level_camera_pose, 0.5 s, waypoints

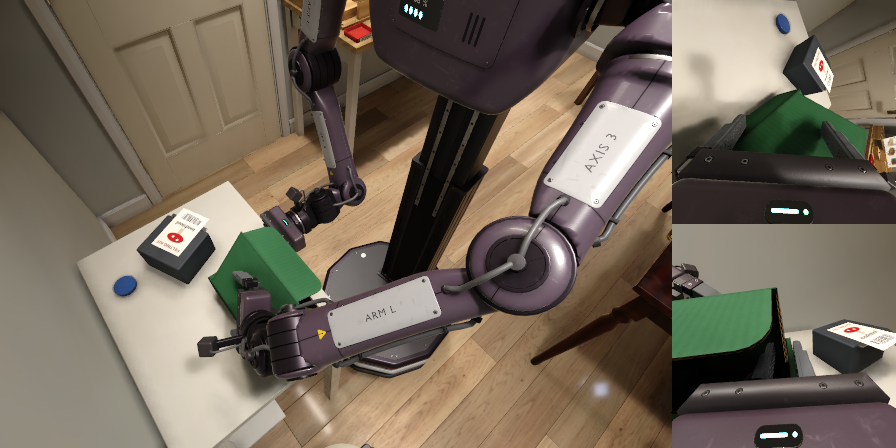R -177 699 395, -79 4 -61, -61 3 79, 25. L -175 689 275, -49 64 59, 4 -66 75, 108. Base. Camera 801, 2 83 56, 100 -3 0
R456675349421504439439503579025 L456672319451564559504434575108 B500500500

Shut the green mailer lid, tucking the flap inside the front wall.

R470674360423507437437502577025 L456672319451564559505434575108
